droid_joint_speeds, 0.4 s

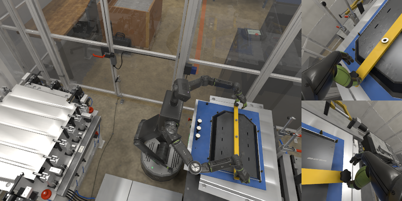R joints 77 46 -65 75 49 -79 49, 638 -368 277, -1 -1 -100, 91 -41 -1, 57, tips 6 12 123, 24 84 126, 6 84 126, -10 40 66, -21 39 59. L joints 78 50 -65 68 79 -65 -5, 633 345 279, 0 1 -100, -94 33 1, 57, tips 24 -12 124, 24 -84 126, 6 -84 126, -10 -40 66, -21 -39 59. Torso joints 420. Base. Camera 60 -1062 1865, -13 61 -78, 97 25 3

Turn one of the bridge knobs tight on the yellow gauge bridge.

[-0.04, 0.10, 0.02, 0.24, 0.01, -0.09, 0.11, 0.35, 0.007, 0.004, 0.000, 0.000, 0.000, 0.000, 0.000, 0.000, 0.000, 0.000, 0.000, 0.000, 0.000, 0.000, 0.000, -0.03, 0.12, 0.03, 0.16, 0.00, -0.03, 0.04, 0.36, -0.011, -0.005, 0.000, 0.000, 0.000, 0.000, 0.000, 0.000, 0.000, 0.000, 0.000, 0.000, 0.000, 0.000, 0.000, -0.001, 0.000, 0.002, 0.009]
